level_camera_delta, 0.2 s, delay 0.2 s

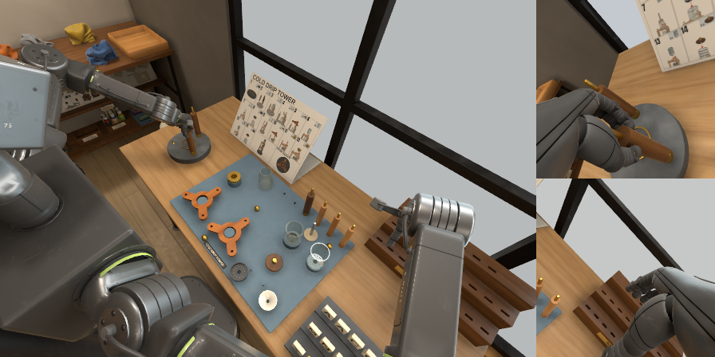R 305 484 254, 0 100 0, 65 0 76, 81, tips 13 -10 103, 18 89 104, 3 90 105, -11 90 102, -24 88 86. L -298 670 751, -2 100 -1, -13 -2 -99, 19, tips 12 -26 104, 19 -57 105, 4 -58 105, -8 -34 52, -17 -33 47. Base. Camera 820, 2 78 62, 100 -3 0

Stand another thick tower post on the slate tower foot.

R500501500 L497500502500605499485t502483494i499508498m501509497r500500497l500500498 B500500500
